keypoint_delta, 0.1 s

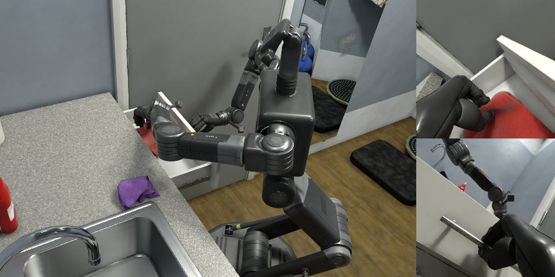R 40 1127 1380, -69 58 -43, -49 -82 -30, 0, tips 15 39 123, 20 46 123, 4 45 121, -12 46 121, -28 53 110. L -158 1112 1413, -9 98 15, 51 18 -84, 3, tips 18 -34 124, 22 -52 126, 4 -51 127, -13 -47 122, -28 -49 110. Base. Camera 1920, 6 64 77, 100 -9 0

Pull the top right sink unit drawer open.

R500494502500498500500498500t506539477i498484490m501498498r501498499l502495498 L492514514492499510497499502t504456476i496528485m502516490r500500500l500500500 B500500500
